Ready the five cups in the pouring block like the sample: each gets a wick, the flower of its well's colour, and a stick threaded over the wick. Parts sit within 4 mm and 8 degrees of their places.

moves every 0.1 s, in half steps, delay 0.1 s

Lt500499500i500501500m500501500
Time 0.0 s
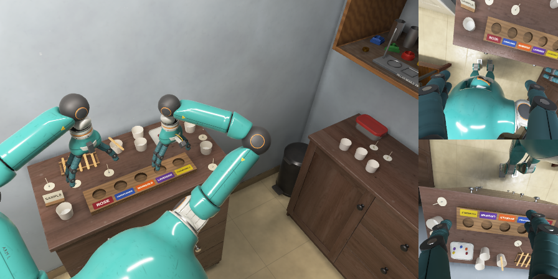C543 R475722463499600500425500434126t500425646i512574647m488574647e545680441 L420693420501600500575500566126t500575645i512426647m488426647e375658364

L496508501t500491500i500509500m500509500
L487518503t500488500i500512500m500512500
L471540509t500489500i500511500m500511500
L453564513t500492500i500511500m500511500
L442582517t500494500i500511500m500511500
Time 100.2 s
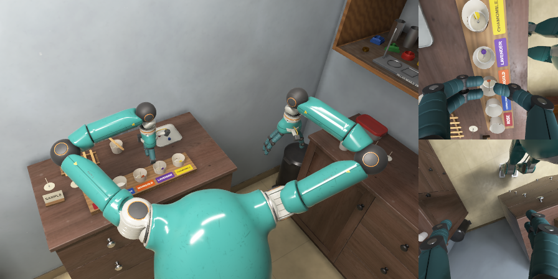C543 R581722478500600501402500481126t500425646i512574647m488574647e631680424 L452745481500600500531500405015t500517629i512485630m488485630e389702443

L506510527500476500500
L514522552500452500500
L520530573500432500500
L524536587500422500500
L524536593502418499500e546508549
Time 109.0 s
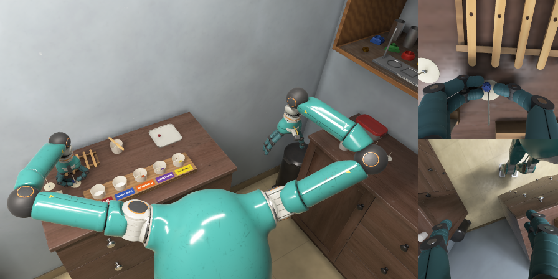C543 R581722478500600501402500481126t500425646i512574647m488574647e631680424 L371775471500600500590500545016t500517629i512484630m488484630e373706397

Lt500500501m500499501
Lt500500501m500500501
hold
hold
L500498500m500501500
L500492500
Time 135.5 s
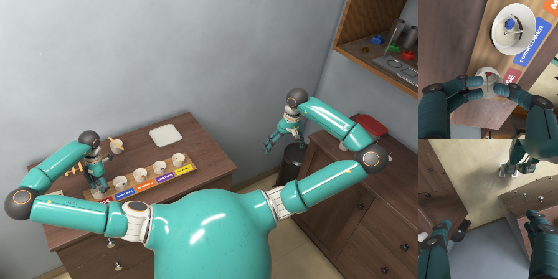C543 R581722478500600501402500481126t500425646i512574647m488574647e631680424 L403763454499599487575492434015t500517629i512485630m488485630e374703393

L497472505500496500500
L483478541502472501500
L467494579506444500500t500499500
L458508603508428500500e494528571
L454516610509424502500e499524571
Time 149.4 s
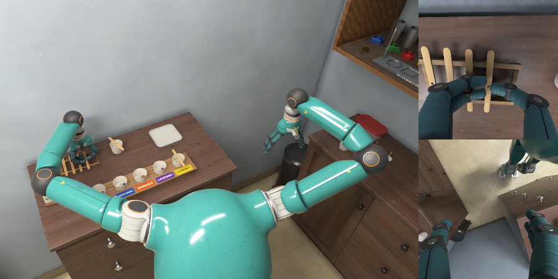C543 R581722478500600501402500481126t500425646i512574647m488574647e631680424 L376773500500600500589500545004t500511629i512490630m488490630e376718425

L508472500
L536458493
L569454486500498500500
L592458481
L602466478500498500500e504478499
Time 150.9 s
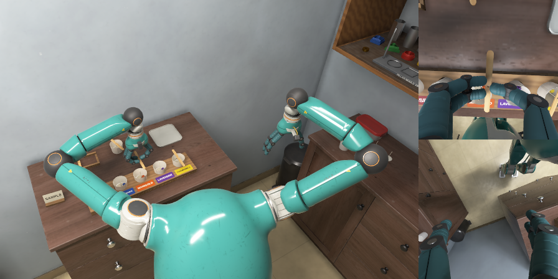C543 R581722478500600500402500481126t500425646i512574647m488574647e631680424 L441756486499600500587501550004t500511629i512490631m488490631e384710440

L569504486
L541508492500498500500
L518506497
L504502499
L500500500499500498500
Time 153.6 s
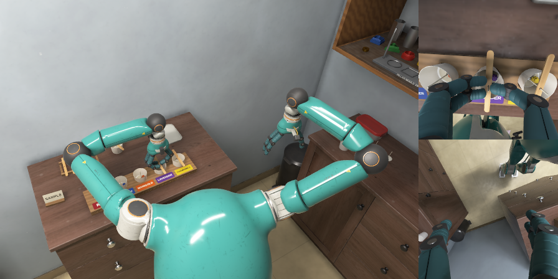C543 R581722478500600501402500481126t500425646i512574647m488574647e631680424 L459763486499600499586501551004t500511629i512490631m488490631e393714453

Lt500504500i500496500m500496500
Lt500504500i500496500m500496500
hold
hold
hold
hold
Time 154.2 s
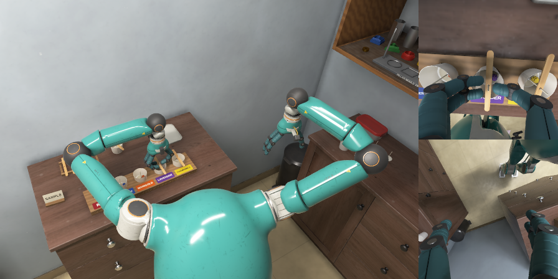C543 R581722478500600501402500481126t500425646i512574647m488574647e631680424 L459762486499600499586501551013t500516629i512485631m488485631e393714453

L500488500
L496474499
L471468502
L443470507500502500500
L417486508
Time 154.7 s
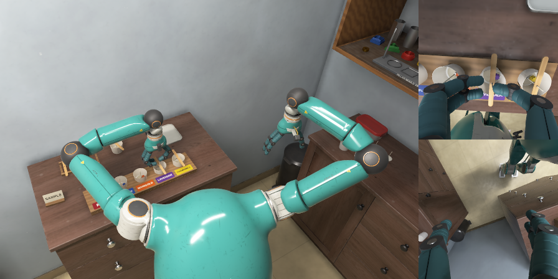C543 R581722478500600501402500481126t500425646i512574647m488574647e631680424 L455757487499600499586501551013t500516629i512485631m488485631e392712451

L400502509500502500500e456494438
L395510511500502500500
L395510511500504500500
L395514511
L395514511500502500500
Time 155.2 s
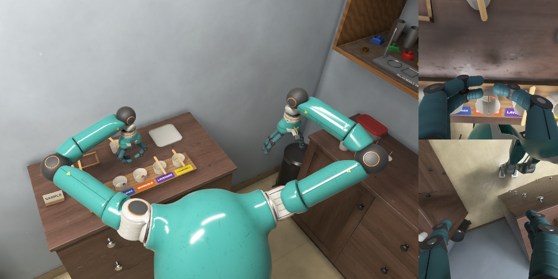C543 R581722478499600501402500481126t500425646i512574647m488574647e631680424 L425759490500600499587501549013t500516629i512485631m488485631e380712432

L397514510500502500500
L397512510
L397514512502504499500
L395514513
L395514511
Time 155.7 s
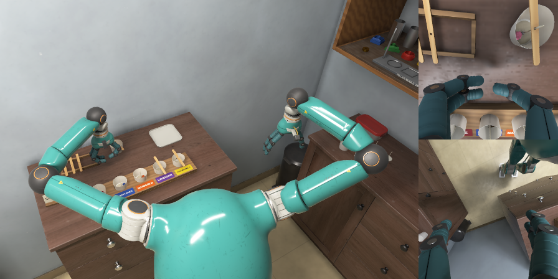C543 R581722478499600501402500481126t500425646i512574647m488574647e631680424 L397762493501600500588500547013t500516629i512485631m488485631e375713422

L397514510501502502500
L401516511500504500500
L409514511
L433510508e501500504
L459506504501502502500
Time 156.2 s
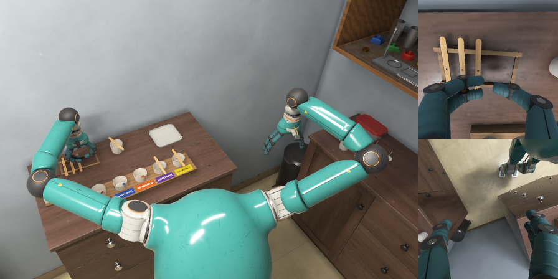C543 R581722478500600501402500481126t500425646i512574647m488574647e631680424 L374766495501600499589499545013t500516629i512485631m488485631e375715421

L482502501
hold
hold
hold
L497514503
L495526506
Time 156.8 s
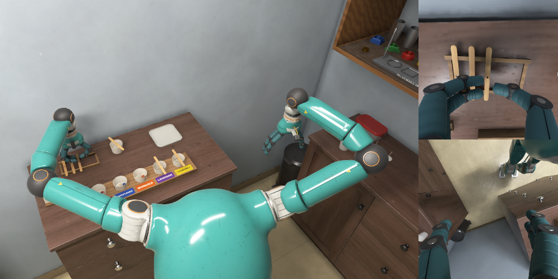C543 R581722478500600501402500481126t500425646i512574647m488574647e631679424 L370767496500600500590500544013t500516629i512485631m488485631e375715422

L497528505
L499522502
L500516500
L502510499
hold
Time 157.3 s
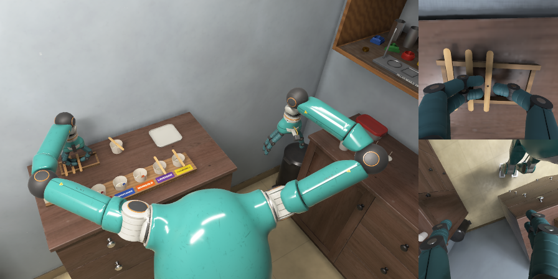C543 R581722478500600501402500481126t500425646i512574647m488574647e631679424 L369773496500600500590500544013t500516629i512485631m488485631e375717422

hold
Lt500495500i500504500m500504500
Lt500494500i500505500m500505500
Li500505500m500505500
Lt500496500i500505500m500505500
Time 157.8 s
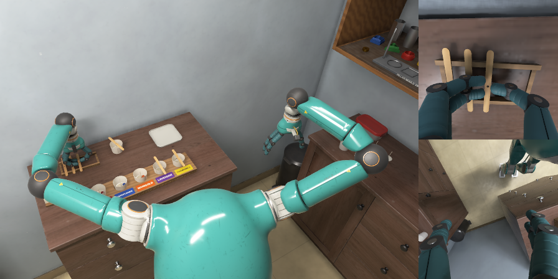C543 R581722478500600501402500481126t500425646i512574647m488574647e631679424 L369773496500600500590500544005t500511629i512489631m488488631e375717422

Lt500501499i500501499m500501499
Lt500499498i500502498m500502498
hold
Lt500497499m500501500
Li500501500
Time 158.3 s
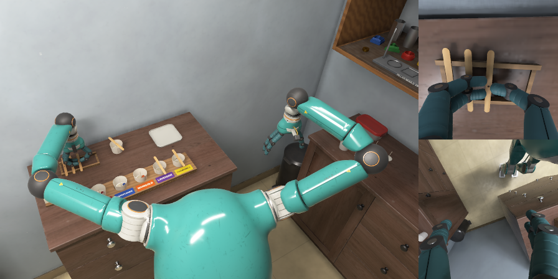C543 R581722478500600501402500481126t500425646i512574647m488574647e631679424 L369773496500600500590500544005t500512629i512490630m488490630e375716422

hold
Li500502500
L500500500
L502488499
L509476495
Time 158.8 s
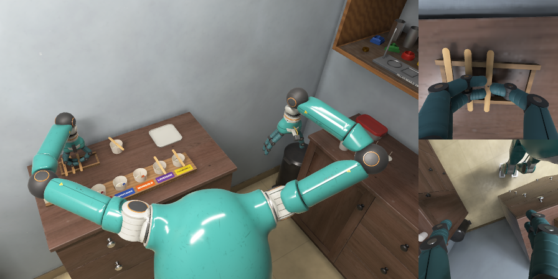C543 R581722478500600501402500481126t500425646i512574647m488574647e631680424 L370772496500600499590500544004t500511629i512490631m488490631e375716422

L540466486
L574466474500498500500
L594468465500496500500m500503499
L602474463500496500500
L604478463
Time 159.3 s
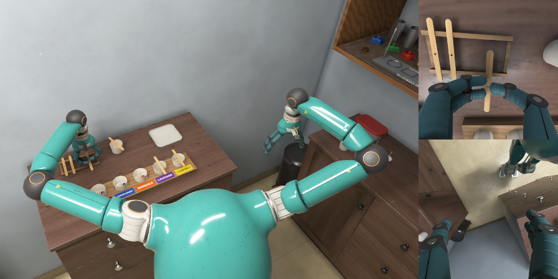C543 R581722478500600501402500481126t500425646i512574647m488574647e631679424 L389763490499600500589500546004t500511629i512490631m488490631e374712416

L606482462499496498500
L606484462499496498500
L606484462499496498500e505490509
L604484463499496498500e508490520
L604486463498496499500e509494531
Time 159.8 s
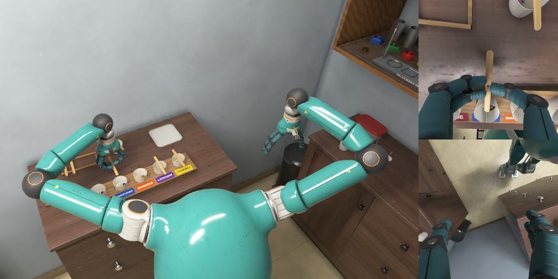C543 R581722478500600501402500481126t500425646i512574647m488574647e631680424 L417759479500600501587500549004t500511629i512490631m488490631e375709418

L600488464498496501500e514494540
L593488468500496500500
L570494475
L542496485
L519498494
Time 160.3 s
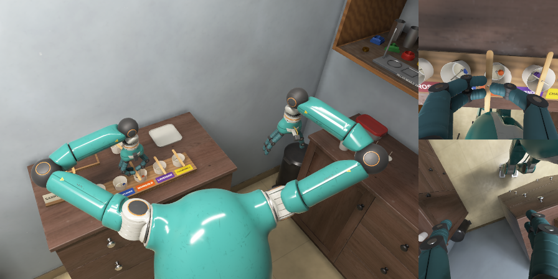C543 R581722478500600501402500481126t500425646i512574647m488574647e631679424 L438756472499600500586500551004t500511629i512490631m488490631e378708428

hold
L500500500
hold
hold
L502502508i500503498
L505502515498500501500
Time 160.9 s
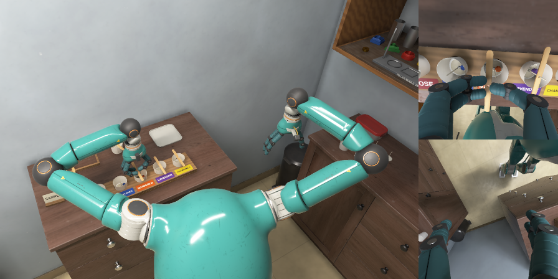C543 R581722478500600501402500481126t500425646i512574647m488574647e631679424 L439756472500600500586500551004t500511629i512490631m488490631e379708428

L506504519
L506504519
L503506511
L501506504
hold
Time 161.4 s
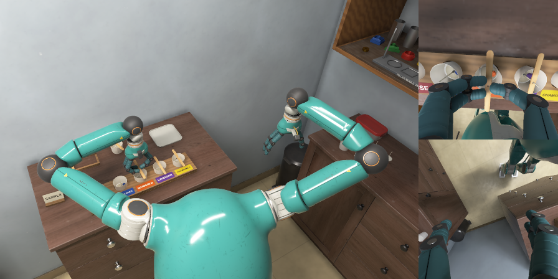C543 R581722478500600501402500481126t500425646i512574647m488574647e631679424 L440758475500600499586501551004t500511629i512490631m488490631e380710432

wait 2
L500502500
hold
L500506500
L500510500
L500516500
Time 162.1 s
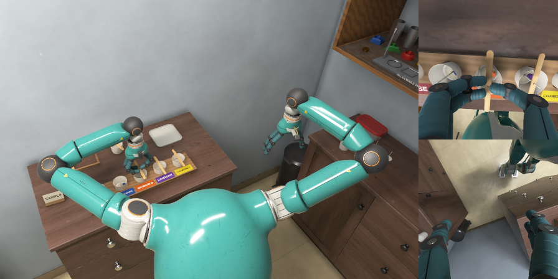C543 R581722478500600501402500481126t500425646i512574647m488574647e631679424 L440759476500600499586501551004t500511629i512490631m488490631e380710432

L502518499
L502516499
L500512500i500502499m500502499
Lt500499500i500501500m500501500
Lt500501500i500499500m500499500
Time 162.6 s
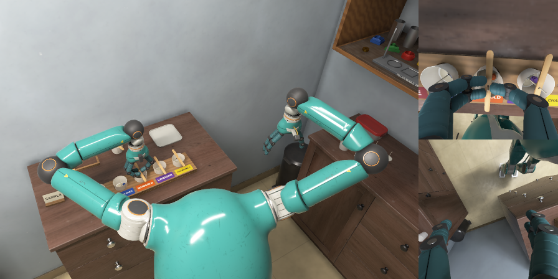C543 R581722478500600501402500481126t500425646i512574647m488574647e631679424 L440762475500600499586501551004t500511629i512490631m488490631e380712432

Lt500503500i500498500m500498500
Lt500504500i500496500m500496500
Lt500504500i500495500m500495500
Li500497500m500497500
hold
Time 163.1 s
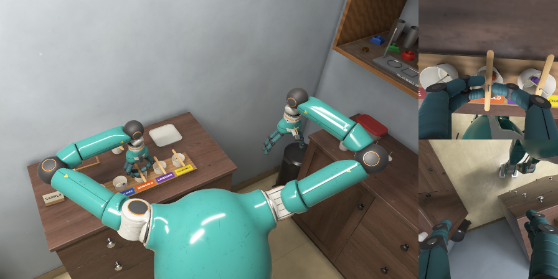C543 R581722478500600501402500481126t500425646i512574647m488574647e631679424 L440762475500600499586501551012t500515630i512486631m488486631e380712432

Li500500499
hold
Lm500500499
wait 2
L500488500
L496474501
L473468506500502500500
L445472512
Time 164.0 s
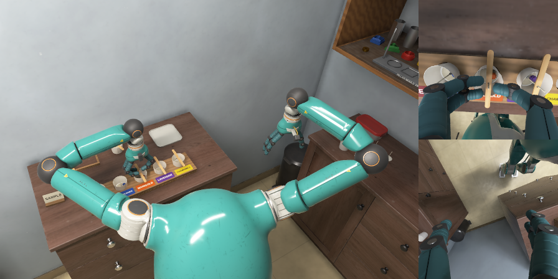C543 R581722478500600501402500481126t500425646i512574647m488574647e631679424 L439759476500600499586501551013t500516629i512485630m488485630e379710431

L417486517500502500500
L402502521500502500500
L396512523500504500500
L396514523
L396516523e492498465
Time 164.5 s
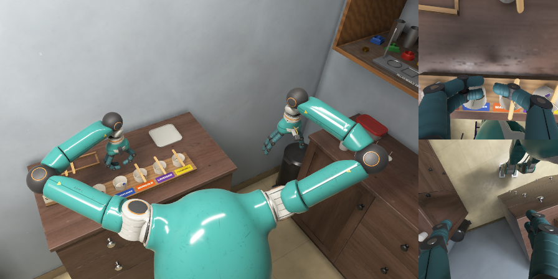C543 R581722478499600501402500481126t500425646i512574647m488574647e631679424 L415758481500600499587500549013t500516629i512485630m488485630e375710418

L396516523501502502500e494496473
L396514523502504501500
L396514523502504499500
L396518523
L399518524500504500500
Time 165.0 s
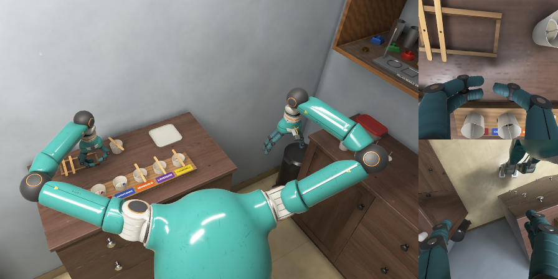C543 R581722478499600501402500481126t500425646i512574647m488574647e631679424 L390762486500600499588500547013t500516629i512485630m488485630e374710414

L403518523
L410516521
L433512514501502502500
L459508508
L483504505
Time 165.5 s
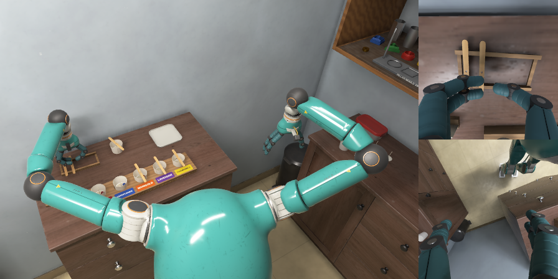C543 R581722478500600501402500481126t500425646i512574647m488574647e631679424 L365766492501600499589500545013t500516629i512485630m488485630e374714419

L494500502
hold
hold
L499514502
L497526505
L499528504
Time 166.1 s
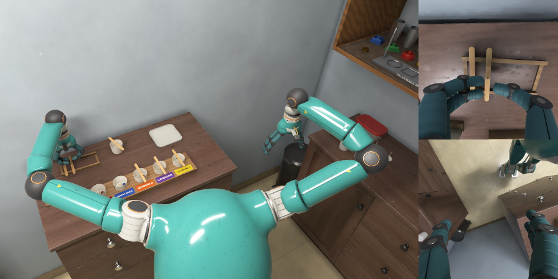C543 R581722478500600501402500481126t500425646i512574647m488574647e631679424 L363768493500600499589500545013t500516629i512485630m488485630e374715419

L501522502
L500516500
L500508500
L500504500
hold
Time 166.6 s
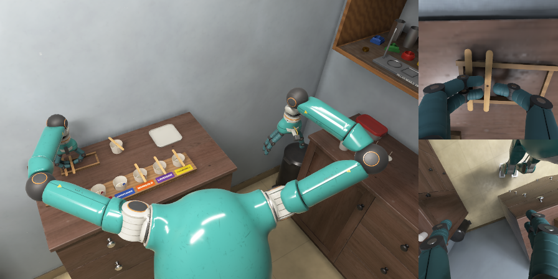C543 R581722478500600501402500481126t500425646i512574647m488574647e631679424 L363773493500600499589500545013t500516629i512485630m488485630e374717419

hold
Lt500496500i500504500m500504500
Lt500495500m500505500
Lt500495500i500505500
Lt500496500i500505500m500505500
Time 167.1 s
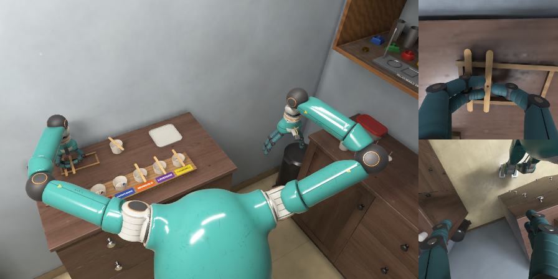C543 R581722478500600501402500481126t500425646i512574647m488574647e631679424 L363773493500600499589500545005t500512630i512489630m488489630e374717419

Lt500501500i500500501m500502500
Lt500500498i500501499m500501499
Lt500499498
Lt500497499i500502499m500501499
hold
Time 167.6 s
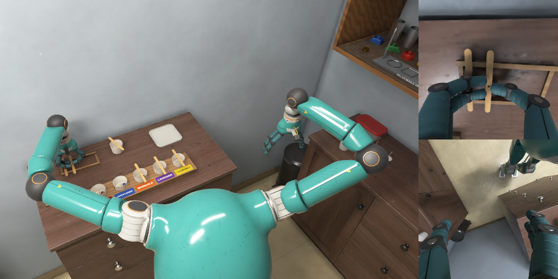C543 R581722478500600501402500481126t500425646i512574647m488574647e631679424 L363773493500600499589500545005t500512629i512490630m488490630e374717419

hold
L502490499m500502499
L511478495
L535472479502498499500
L560472463
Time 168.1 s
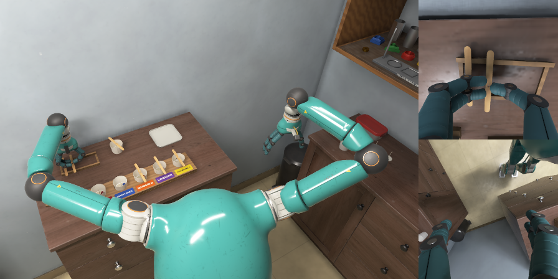C543 R581722478500600501402500481126t500425646i512574647m488574647e631679424 L365770492500600500589500545004t500511630i512490631m488490630e374716419

L576474454500496500500
L584476452
L586478451499496498500
L585480449499496498500
L585480449
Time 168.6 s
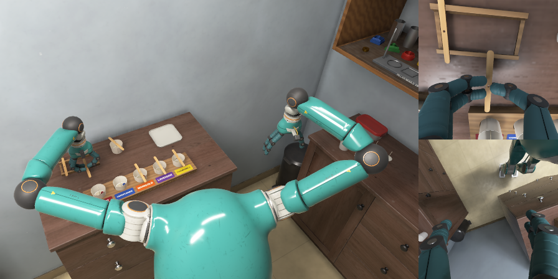C543 R581722478500600501402500481126t500425646i512574647m488574647e631679424 L388763478500600501588500548004t500511630i512490631m488490630e373708405

L586480451498498501500
L586480451498496501500
L586482451499496498500
L582484452499496498500
L575486457
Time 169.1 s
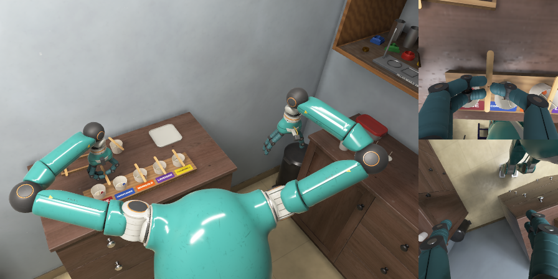C543 R581722478500600501402500481126t500425646i512574647m488574647e631679424 L411758465499600500586500551004t500511630i512490631m488490630e373705401

L555490469499498498500
L534494481
L514496492
hold
L500500500
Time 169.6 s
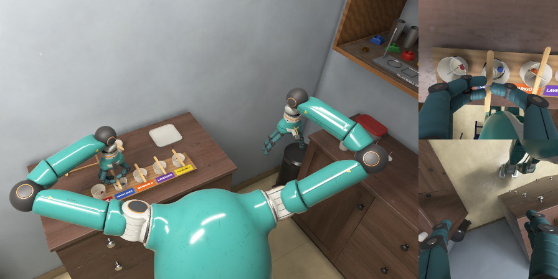C543 R581722478500600501402500481126t500425646i512574647m488574647e631679424 L419756460500600500586500551004t500511630i512490631m488490630e374704401

hold
L501502502
L504502507
L508502514e502500520
L510504518
L510504518
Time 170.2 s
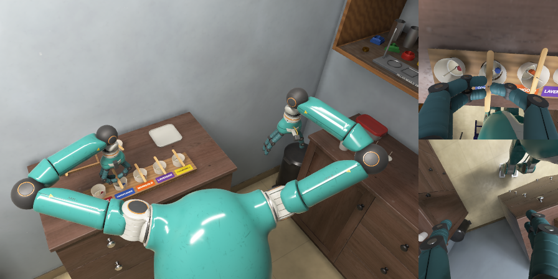C543 R581722478500600501402500481126t500425646i512574647m488574647e631680424 L421756463500600500586500551004t500511630i512490631m488490630e374705405

L505506511
L501508504
hold
L500504500
hold
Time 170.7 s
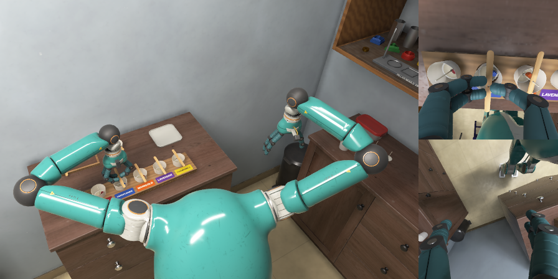C543 R581722478500600501402500481126t500425646i512574647m488574647e631680424 L422758464500600500586500551004t500511630i512490631m488490630e374706407

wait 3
L500502500
L500504500
L500508500
L498514501
L498520499
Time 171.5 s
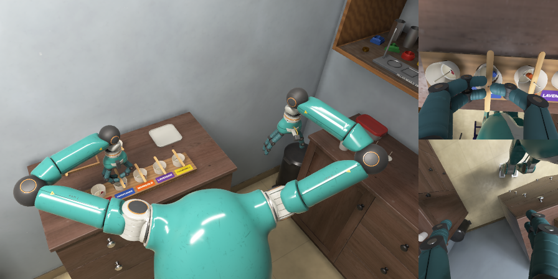C543 R581722478500600501402500481126t500425646i512574647m488574647e631680424 L422759464500600500586500551004t500511630i512490631m488490630e374706407

L498516499
L500512500i500501500
Lt500499500m500501500
L500502500t500501500i500499500m500499500
Lt500503500i500498500m500498500
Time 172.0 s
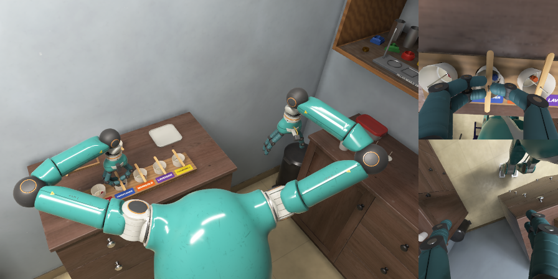C543 R581722478500600501402500481126t500425646i512574647m488574647e631680424 L421763464500600500586500551004t500511630i512490631m488490631e373706406

Lt500504500i500496500m500496500
Lt500504500i500496500m500496500
hold
hold
Lm500499500
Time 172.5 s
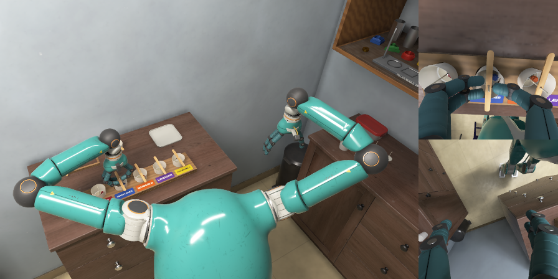C543 R581722478500600501402500481126t500425646i512574647m488574647e631680424 L421763464500600500586500551014t500516630i512485631m488485631e373706406

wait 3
L500486500
L496472501
L472468511500502500500
L444474521
L420490532498502501500
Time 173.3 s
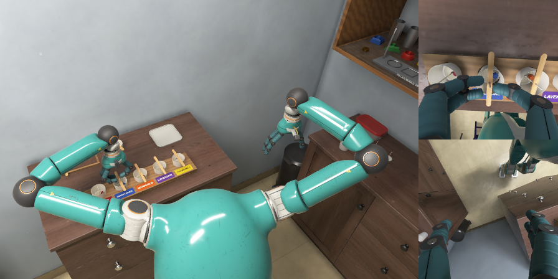C543 R581722478500600501402500481126t500425646i512574647m488574647e631680424 L417757466500600500586500551014t500516630i512485631m488485631e373705404

L403506538498504501500
L398516541500504500500
L398516541
L399518541502504501500
L399520539
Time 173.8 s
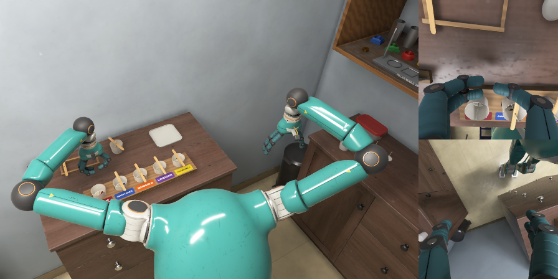C543 R581722478500600501402500481126t500425646i512574647m488574647e631680424 L394759475501600499587500549014t500516630i512485631m488485631e373707403

L399520539500504500500
L399518541
L403520540501504502500e503516543
L411518537
L435512528
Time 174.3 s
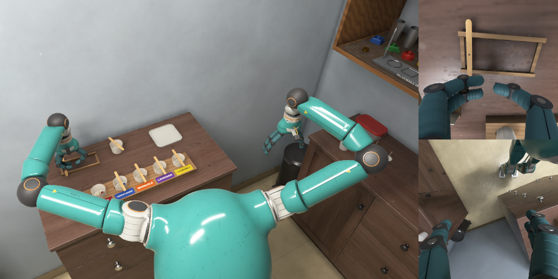C543 R581722478500600501402500481126t500425646i512574647m488574647e631680424 L367764485501600499589499546014t500516630i512485631m488485631e373712411

L462510518501502502500
L482504510
hold
hold
hold
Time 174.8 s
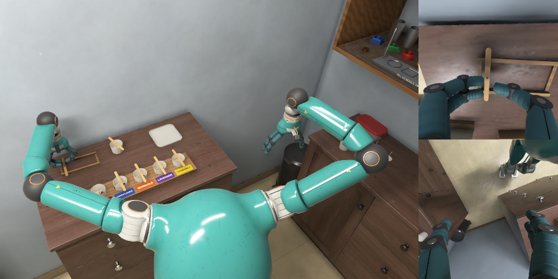C543 R581722478500600501402500481126t500425646i512574647m488574647e631679424 L357766489500600499590500544014t500516630i512485631m488485631e374714417

hold
hold
L496512501
L494526502
L496530501500498500500
L498524501
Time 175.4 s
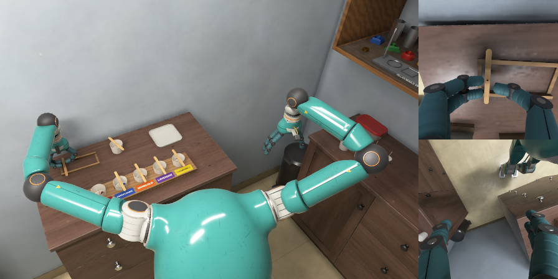C543 R581722478500600501402500481126t500425646i512574647m488574647e631679424 L356770490500600499589500545014t500516630i512485631m488485631e373715417

L500514500
L500508500
L500504500
hold
hold
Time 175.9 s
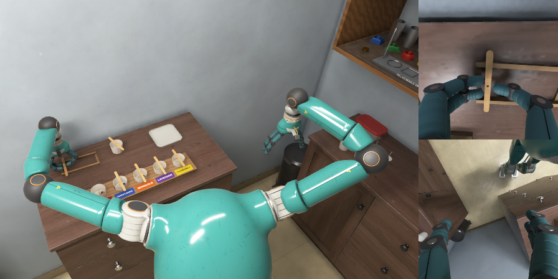C543 R581722478500600501402500481126t500425646i512574647m488574647e631679424 L356773490500600500589500545014t500516630i512485631m488485631e373716417

Lt500495500i500504500m500504500
Lt500494500i500505500m500505500
Li500505500m500505500
Lt500496500i500505500m500505500
Lt500501499i500501499m500500499
